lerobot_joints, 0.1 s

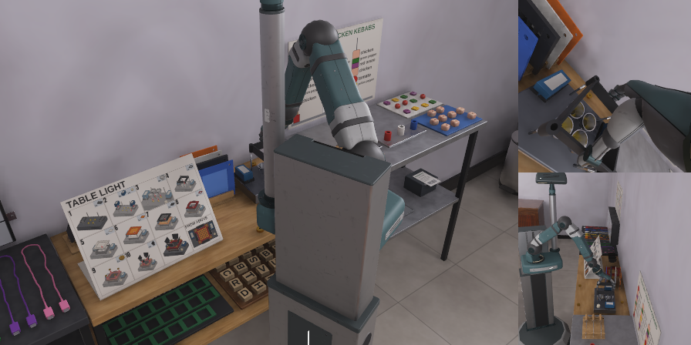R joints -57 40 109 -8 -16, 367 487 157, 16 -5 -99, 34 94 0, 96, tips 16 -19 120, 22 110 121, 5 109 124. Torso joints 733. Base. Camera -871 -412 1033, 66 52 -54, 60 -80 -3
{"j1.pos": -57.2, "j2.pos": 40.2, "j3.pos": 109.5, "j4.pos": -8.0, "j5.pos": -15.8, "grip.pos": 100, "thumb_x.pos": 15.9, "thumb_y.pos": -18.9, "thumb_z.pos": 119.7, "index_x.pos": 21.5, "index_y.pos": 110.2, "index_z.pos": 121.3, "middle_x.pos": 4.6, "middle_y.pos": 109.3, "middle_z.pos": 123.6, "t1.pos": 732.8, "forward.pos": 0.0, "left.pos": 0.0, "turn_left.pos": 0.0}

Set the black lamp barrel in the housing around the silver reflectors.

{"j1.pos": -57.3, "j2.pos": 41.2, "j3.pos": 109.0, "j4.pos": -8.5, "j5.pos": -16.2, "grip.pos": 100, "thumb_x.pos": 14.1, "thumb_y.pos": -1.2, "thumb_z.pos": 123.8, "index_x.pos": 20.8, "index_y.pos": 90.8, "index_z.pos": 126.1, "middle_x.pos": 5.0, "middle_y.pos": 98.0, "middle_z.pos": 125.2, "t1.pos": 732.7, "forward.pos": 0.0, "left.pos": 0.0, "turn_left.pos": 0.0}
